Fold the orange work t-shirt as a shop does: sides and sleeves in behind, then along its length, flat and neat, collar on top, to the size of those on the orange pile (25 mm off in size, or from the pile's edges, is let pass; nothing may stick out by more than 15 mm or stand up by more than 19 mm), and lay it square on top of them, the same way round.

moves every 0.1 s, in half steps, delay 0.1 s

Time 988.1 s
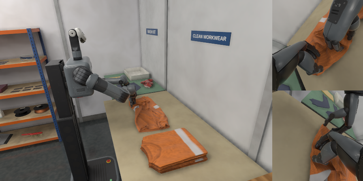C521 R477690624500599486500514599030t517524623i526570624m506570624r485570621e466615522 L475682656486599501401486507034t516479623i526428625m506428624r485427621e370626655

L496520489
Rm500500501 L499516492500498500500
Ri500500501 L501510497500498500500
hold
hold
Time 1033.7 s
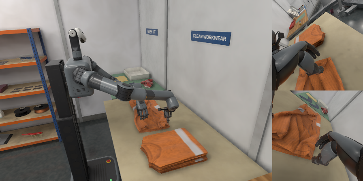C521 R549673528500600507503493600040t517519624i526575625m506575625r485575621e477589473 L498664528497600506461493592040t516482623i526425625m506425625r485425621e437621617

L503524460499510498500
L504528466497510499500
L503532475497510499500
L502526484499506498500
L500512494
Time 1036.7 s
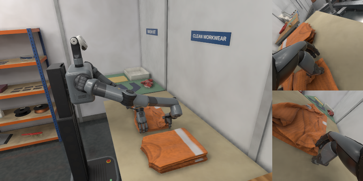C521 R552688529499600508489492599041t517518624i526576625m506576625r485576621e481605487 L497687521499600505473495596048t517485623i526421625m506421625r485421621e437634611

hold
hold
R500504500 L499502498
R500508500 L499506498
R498508501 L500508500
R498508501 L501508502
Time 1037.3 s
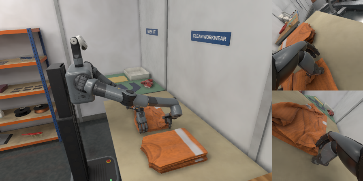C521 R552689529499600508489492599042t517518624i526576625m506576625r485576621e481605488 L497688521499600505473495596048t517485623i526421625m506421625r485421621e437634611

R500508500 L500506500
L498504501
hold
L500500500
hold
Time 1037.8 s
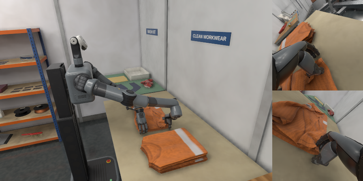C521 R552690530499600508489492599042t517518624i526576625m506576625r485576621e481606490 L497689521499600505473495596048t517485623i526421625m506421625r485421621e437634611

hold
Rt500499500
L500502500
hold
hold
R500500500
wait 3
L500502500
R500502500
Ri500501499 Lt499500500
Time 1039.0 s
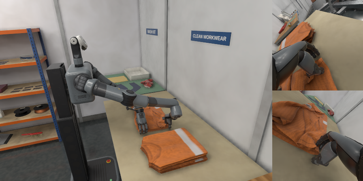C521 R552690530499600508489492599042t517517624i526576625m506576625r485576621e481606490 L497690521499600505473495596048t517486623i526421625m506421625r485421621e437634611

hold
Rt500501500
hold
Ri500500501
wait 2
Rt500505500i500497500m500495500r500495500 L501500502t500495500i500505500m500505500r500504500
R499500503i500495500 L500500504r500505500
R498500505t500505500i500495500m500495500r500495500 Lt500495500i500505500m500505500r500505500
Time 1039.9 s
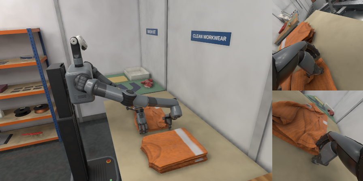C521 R552690530499600508489492599038t517520624i526575625m506574625r485574621e481606490 L497689521499600505473495596044t516484623i526424625m506423625r485423621e437635611

R498500505t500504500i500495500m500495500r500495500 L500502504t500496500i499506500m500505500r500505500
R497500503501500502500t500504500i500495500m500495500r500495500 L500502504501500502500t500496500m500505500r500505500
R497502503t500504500i500495500m500495500r500495500 L498500505t500496500i499506500m500505500r500505500
R498502505502500499500t500505500i500495500m500495500r500495500 Lt500496500i499506500m500505500r500505500
R499502507502500499500t500505500i499495500m500495500r500495500 L499500503502500499500t501496500i499506500m500505500r500505500
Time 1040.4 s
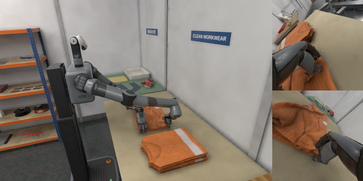C521 R551690531499600509489491599023t517527624i525566625m506565625r486565621e480606489 L497689523498600506473494596029t516478624i525433625m506432625r485432621e437635612

R498500505t500505500i500495500m500495500r500495500 L499500503t501495500i499506500m500505500r500505500
R498500505502500499500t500505500i499494500m500494500r500495500 L498502505t500495500i499506500m500505500r500505500
R500502504t500505500i499494500m500494500r500495500 L499502507501500502500t500495500i499507500m500505500r500505500
R500500506503500501500t500505500i499494500m500494500r500495500 L498500505503500501500t500495500i499507500m500506500r500505500
R499500507t500506500i499493500m500494500r500495500 L500500504t500495500i499507500m500506500r500505500
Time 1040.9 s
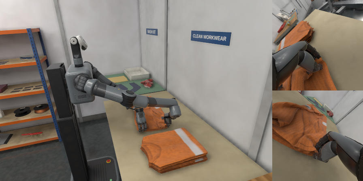C521 R550690533499599510489489599009t517533624i525560625m506558625r486558621e480607488 L496689524498600507473492596015t517472624i524442625m506439625r486439621e437635612

R500502506t500506499i499493499m500494499r500494500 L500500504503502501500t500495500i499507499m500506500r500505500
R500502504502500499500t500507499i499492499m500494499r501494500 L499500507t500494500i499508499m500506500r500505500
R500500504i499493499m500494500r501494500 L499502507t500494500m500506500r500505500
Rt500504500m500497500 L500502504503498501500t500493499m500507499r500505500
Rt501509497i500494498m500497498 L500502504t501495499m500503499r501506500
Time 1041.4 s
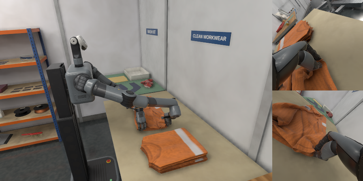C521 R550690534499599512489488599000t516536625i524551625m506551626r487549621e480607489 L496689526497600509474490596003t516468625i524450625m506447626r487447621e437634613

Rt502516495i499491497m500495497 Lt502488497i499506498m500504498r501506500
Rt502521492i499489495m500493496 L501500502t502482495i499510497m500506497
Ri499489496 Lt503479493i499511495m500507496
Rt503520493 L500502500
L500502500
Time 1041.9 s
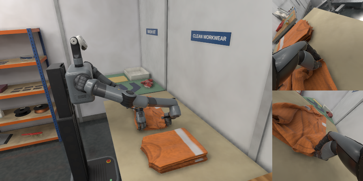C521 R550690534499599512489488599000t516537624i524550625m506551625r487548621e480607489 L496689526497599510473490596001t516466624i524449625m506447626r487452621e437634613

hold
L500500500
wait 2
R501494497 L500494500
R501486497498502501500 L501486497
R502480495 L501480493497500499500
R501478493 L502478488
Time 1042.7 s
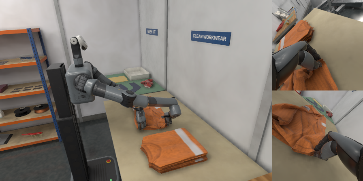C521 R550688534498599511489489599000t516538624i524550625m506551625r487548621e480606487 L496687526497599510473490596001t516465624i524449625m506447626r487453621e437634614

R504476488497502499500 L504476488
R503478486 L505476485
R503478481498502501500 L506478483497500499500
R505480481496502501500 L506480478
R508482482 L506482478
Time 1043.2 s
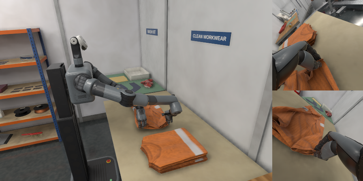C521 R551682530499600509491491599000t516538624i524550625m506551625r487548621e480603481 L497681521498600508473492596001t516465624i524449625m506447626r487453621e439632612

R505486481497502499500 L505486481497500499500
R504490483 L504490483
R503492486 L503492486
L503494492
R501498497498500501500
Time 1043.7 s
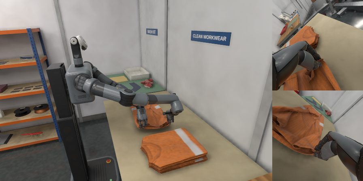C521 R553679525499600508492492599000t516538624i524550625m506551625r487548621e480600479 L499678517498600507473493596001t516465624i524449625m506447626r487453621e441630608

hold
hold
hold
R500494496 L500496496
R503490492 L503492490
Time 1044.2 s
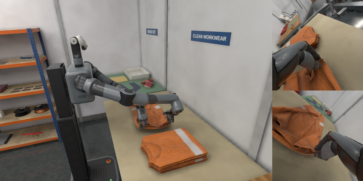C521 R553679525499600507492493599000t516538624i524550625m506551625r487548621e480600479 L499678517498600507473493596001t516465624i524449625m506447626r487453621e441630607

R506488487500502500500 L503488486497500499500
R506488487497502499500 L504486483
R507486484497502499500 L505486481
R506486483 L505486481e515480490
R508486477498502501500 L506486478497500499500e522472496
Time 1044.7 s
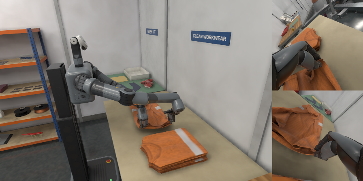C521 R554676521499600506493494600000t516538624i524550625m506551625r487548621e480599478 L500675512498600505473494596001t516465624i524449625m506447626r487453621e442629604

R508486477 L508488477e522470496
R508488477497502499500 L508490477497500499500e522468491
R510488477497502499500 L507488475e522466489
R509488475 L508488473497498499500e518466486
R507490475498502501500 L508490473e517468483
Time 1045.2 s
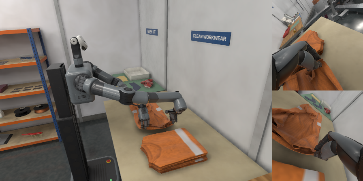C521 R557672514500600504495496600000t516538624i524550625m506551625r487548621e480597477 L503671505499600503473497596001t516465624i524449625m506447626r487453621e449618601

R508492477496502500500 L509492475497500499500e515468483
R510492477 L507492475497500499500e514468481
R510492477497502499500 L508494477e509472479
R506494478 L508494477497500499500e506480476
R506496478 L506494478e503484480
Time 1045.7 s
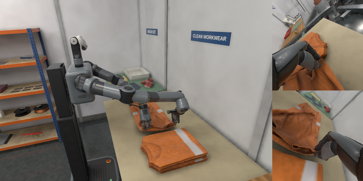C521 R559670508500600502497498600000t516538624i524550625m506551625r487548621e480596478 L505669498500600502472498596001t516465624i524449625m506447626r487453621e452611596

R507496480498500501500 L505496481497498499500e504486479
R507498484498502501500 L506496483e503484481
R506498489497502499500 L506498487e502484484
L503498492
hold
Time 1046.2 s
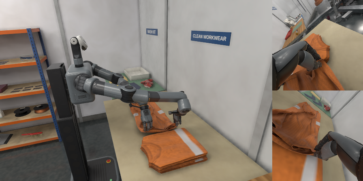C521 R561669504500600500498500600000t516538624i524550625m506551625r487548621e482596481 L506668493500600500472500596001t516465624i524449625m506447626r487453621e453607590

R499498498
hold
hold
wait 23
R497488514t503518494i499490496 L496488512498500501500t503482494i499511496m500507497e509488522
R493478526498498501500t502517494i499491496m500494497 L493478526t502484495e518476545
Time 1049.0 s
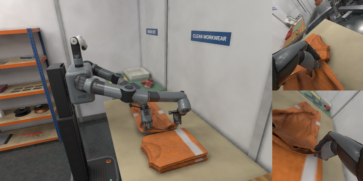C521 R561669504500600500498500600000t516538624i524550625m506551625r487548621e481595480 L506668494500600500472500596001t516465624i524449625m506447626r487453621e453606592

R490470534497498499500t502516495i499491497e495476472 L492472538497500499500t502485495i499510496m500506497e517478558
R489468541497498499500t502515496i499492497 L489468541
R486466546496500500500t502514496m500495498 L486466546498498501500t502485496
R486464551496500500500 L488466550496498501500
R485460554497498499500 L487464555496500500500t502485496i499507498
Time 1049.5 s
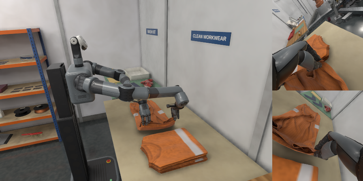C521 R558661514500600497497503600000t516538624i524551625m506551626r487548621e480589473 L504660504501600498471503596001t515467624i524452624m506447626r487453621e456602610

R484460556496498500500 L486462557497500499500
R483458561496498500500t502513496e504472505 L485460560497498499500e491500568
R484458562496498500500i499492497e507470512 L486458562
R484456562496498500500 L484456562496500501500t502487496
R484454562496498500500 L486456562496500500500
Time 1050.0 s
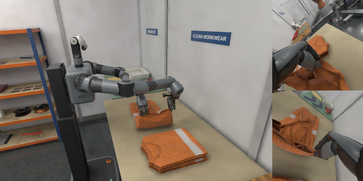C521 R555651529501600493495507600000t516538624i524551625m506551626r487548621e480583474 L501650519503600495470506595001t516466624i524450625m506447626r487453621e454601625

R483454561496498500500 L486456562496498500500
R483454559496498500500 L485454560
R484456556496498500500 L486456557498500501500
R486454555496498500500 L487456555498500501500
R488456550496498500500e507476529 L489456552498498501500
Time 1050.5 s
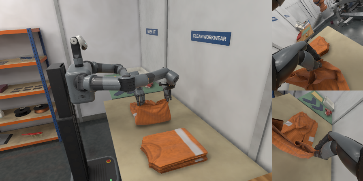C521 R551638545501599489493511599000t516538624i524551625m506551626r487548621e482577479 L497638535504600491469510595001t516466624i524450625m506447626r487453621e448597643

R487458548497498499500e507476527 L489458548498498501500
R489460543497498499500e504476526 L491462542497500499500
R490464539497498499500e503480525 L492464538497500499500
R492468533497498499500 L492468533498500501500
R493474526 L494474528498500501500
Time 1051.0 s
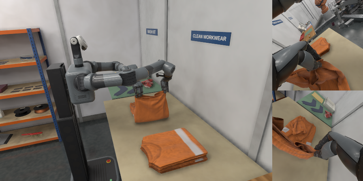C521 R548627558502599486491515599000t516538624i524551625m506551626r487548621e484571486 L494627548505599488468513594001t516466624i524450625m506447626r487453621e442593654

R495484515498500501500 L498486516
L500496504
R500500500
hold
hold
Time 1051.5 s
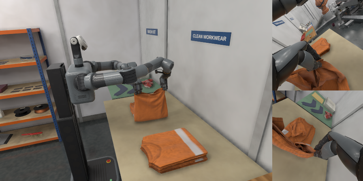C521 R547624562502599484491516598000t516538624i524551625m506551626r487548621e484570489 L493623552505599487468513594001t516466624i524450625m506447626r487453621e439591657

hold
hold
hold
hold
Li499508497
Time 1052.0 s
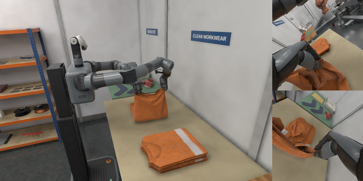C521 R547624562502599484491516598000t516538624i524551625m506551626r487548621e484570489 L493623552505599487468513594001t516466624i524450625m506447626r487453621e439591657

hold
hold
hold
hold
hold
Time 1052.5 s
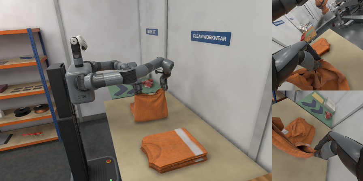C521 R547624562502599484491516598000t516538624i524551625m506551626r487548621e484570489 L493623552505599487468513594001t516466624i524450625m506447626r487453621e439591657

hold
hold
hold
hold
hold
hold
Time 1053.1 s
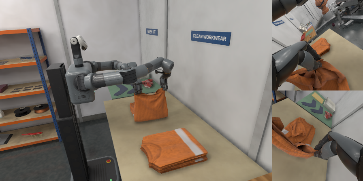C521 R547624562502599484491516598000t516538624i524551625m506551626r487548621e484570489 L493623552505599487468513594001t516466624i524450625m506447626r487453621e439591657

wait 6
R499498496 L499498498 B500500501
L499498496 B501500502
R498500494 L498498494 B501500505
R499500492500502500500 L496500495 B501500507
R498500490 L496500495500502500500 B502500509
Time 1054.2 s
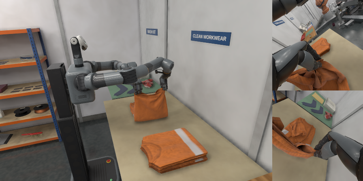C521 R547624562502599484490516598000t516538624i524551625m506551626r487548621e484570489 L493623552505599488467513594001t516466624i524450625m506447626r487453621e439591657

R495500487500502500500 L494500491 B503500510
R494500481500504500500 L495500487500504500500 B503500512
R497500475500504500500 L495500483500504500500 B503500513
R495500472500504500500 L494498479500504500500 B503500514
R495500467500506500500 L493498477500506500500 B504500516
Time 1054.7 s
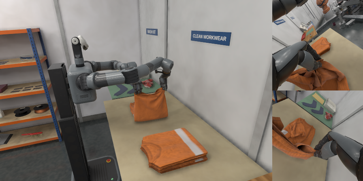C521 R547624565502599484489516598000t516538624i524551625m506551626r487548621e487569488 L493623554505599488466513593001t516466624i524450625m506447626r487453621e438592658

R494500464500506500500 L492500475500506500500 B504500517
R495500461500506500500 L491500473500506500500 B504500518
R494500457500506500500 L491500471500506500500 B505500519
R493498455500506500500e484488459 L489500468500508500500 B505500521
R494500453500508500500 L491500467500508500500 B505500522
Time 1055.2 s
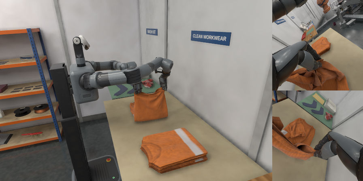C521 R547624566503599485488516598000t516538624i524551625m506551626r487548621e490569486 L493623554505599488465513593001t516466624i524450625m506447626r487453621e437592658

R495500450499508503500 L490498465500508500500 B505500522
R494500447499508503500 L490498463500508500500 B506500523
R493500445500508500500 L491500461499508498500 B506500523
R495500444500510500500 L491500461499508498500 B506500524
R494500442500510500500 L489500461500510500500 B506500524
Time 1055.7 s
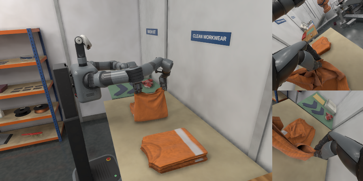C521 R547624567503599484488516598000t516538624i524551625m506551626r487548621e495566484 L493623555505599488465513593001t516466624i524450625m506447626r487453621e435592658

R493498440500510500500 L488500460500510500500e521492477 B506500524
R493498440500510500500 L490500459500510500500 B506500524
R493500440498508501500 L490498459500510500500 B505500524
R494502442498508501500 L490500459500510500500 B505500524
R494500442501510502500 L488498460500508500500 B506500524
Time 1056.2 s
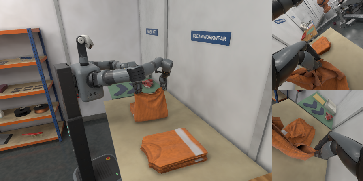C521 R547624567503599484487516598000t516538624i524551625m506551626r487548621e496564482 L493623555505599488465513593001t516466624i524450625m506447626r487453621e434591657

R494500442501510502500 L488498460498508501500 B506500523
R496500441500510500500 L491500461498510501500 B505500522
R495498444500508500500 L491500461499510498500 B505500521
R495498444500508500500 L491498461499508498500 B505500521
R494500447498508501500 L491498463500508500500 B505500520
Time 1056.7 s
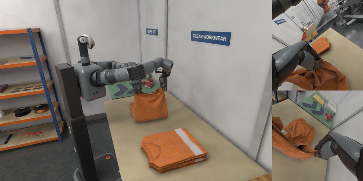C521 R547623566503599485488515598000t516538624i524551625m506551626r487548621e496563482 L493623554505599487465514593001t516466624i524450625m506447626r487453621e433591656

R495500450498508501500 L491500467500508500500 B505500518
R497500454500508500500 L492500469500508500500 B504500517
R497500456500508500500 L494500468500508500500 B504500516
R495500457500508500500 L492498469500508500500 B504500515
R495500461500506500500 L494498474500506500500 B503500513
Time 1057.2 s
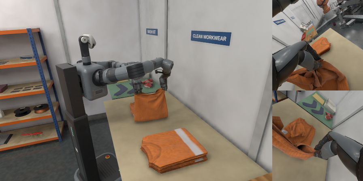C521 R547624565503599484489516598000t516538624i524551625m506551626r487548621e495560482 L493623553505599487466513593001t516466624i524450625m506447626r487453621e433591655

R497500465498506501500 L496500478500506500500 B502500511
R498498468498506501500 L494500479500506500500 B502500510
R497498471 L494500481500504500500 B502500508
R497500477500504500500 L496500484500504500500 B502500506
R499500481 L497500486 B502500504
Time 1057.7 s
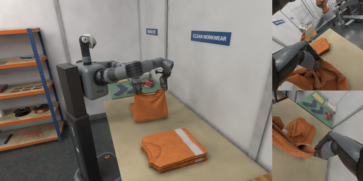C521 R547623562503599484490516598000t516538624i524551625m506551626r487548621e494558481 L493623552504599488467513594001t516466624i524450625m506447626r487453621e433591653

R500500485500502500500 L498498490499502498500 B501500503
R500500489500502500500 L500500494
R499500492 L498500494500502500500
R500498494500502500500 L498498494
R500500496
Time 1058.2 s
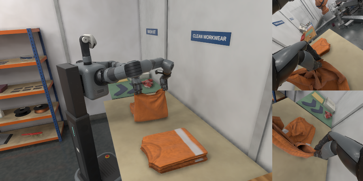C521 R547623560502599484492516598000t516538624i524551625m506551626r487548621e492558481 L493623551505599487469513594001t516466624i524450625m506447626r487453621e433591652

R499500498
L500500500
hold
hold
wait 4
R496490521 L497490519
